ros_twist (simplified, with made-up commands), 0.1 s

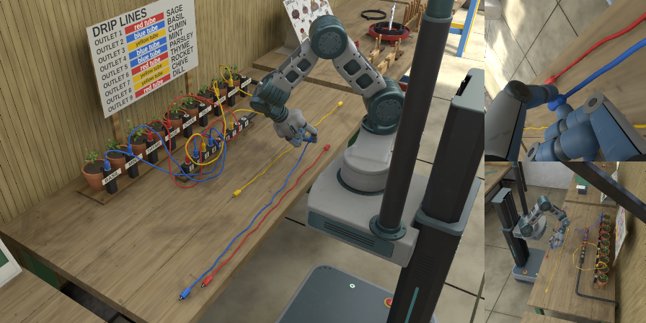R 326 -172 65, -34 -56 -76, 92 -2 -40, 4, tips 0 -25 160, -17 0 123, 0 -2 146, 23 0 94. Base. Camera -217 1057 916, 45 -68 -58, -84 -54 -1

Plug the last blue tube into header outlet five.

twist: {linear: {x: 0.042, y: 0.044, z: 0.080}, angular: {x: 0.33, y: -0.52, z: -0.54}}
gripper: {position: 0.000}
thumb: {thumb_x: 0.000, thumb_y: 0.000, thumb_z: 0.000}
index: {index_x: 0.000, index_y: 0.000, index_z: 0.000}
middle: {middle_x: 0.000, middle_y: 0.000, middle_z: 0.000}
ring: {ring_x: 0.000, ring_y: 0.000, ring_z: 0.000}
cmd_vel: {linear: {x: 0.000, y: 0.000}, angular: {z: 0.00}}
